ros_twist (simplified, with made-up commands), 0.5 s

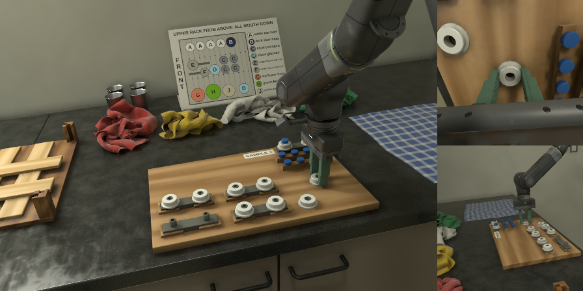R 613 143 895, 0 0 -100, 97 23 0, 32. Base. Camera -99 319 1375, 88 6 -48, 3 -100 -8

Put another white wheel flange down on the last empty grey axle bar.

twist: {linear: {x: -0.004, y: 0.009, z: 0.026}, angular: {x: 0.00, y: 0.00, z: 0.00}}
gripper: {position: 0.000}
cmd_vel: {linear: {x: 0.000, y: 0.000}, angular: {z: 0.000}}
